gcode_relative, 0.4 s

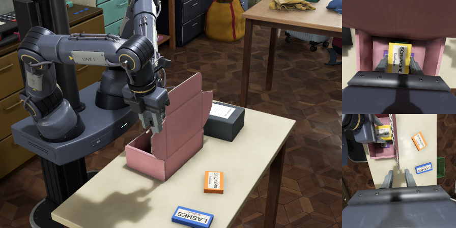R 566 -232 1003, 0 21 -98, 100 3 0, 32. L 491 -77 852, 29 1 -96, 3 -100 0, 56. Base. Camera 1189 -976 1594, -52 69 -50, 81 59 -2

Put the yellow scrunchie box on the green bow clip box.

T2 G91 G1 X0.2 Y-0.1 Z-18.4 A0.2 B0.1 C0.0 S71.3
